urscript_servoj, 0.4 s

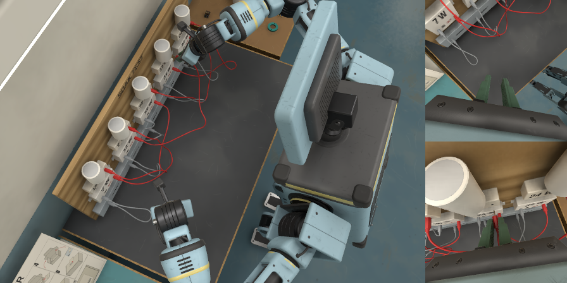R joints 122 40 -99 99 68 -71 64, 618 -199 269, 56 -1 -83, 1 -100 1, 11. L joints 133 77 -97 123 105 -82 -7, 408 316 298, 19 -24 -95, -82 -58 -1, 24. Torso joints 460. Base. Camera 219 489 1446, 13 -34 -93, -92 -39 1
servoj([2.1295, 0.6952, -1.7309, 1.7288, 1.1914, -1.2371, 1.1118]) # right
rq_move(229) # right
servoj([2.3177, 1.3367, -1.6881, 2.1514, 1.8272, -1.4374, -0.1298]) # left
rq_move(199) # left
set_torso([0.460])
set_base([0.000, 0.000, 0.0000])

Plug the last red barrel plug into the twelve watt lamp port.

servoj([2.1277, 0.6888, -1.7297, 1.7179, 1.1916, -1.2354, 1.1075]) # right
rq_move(255) # right
set_base([0.000, 0.000, -0.0001])
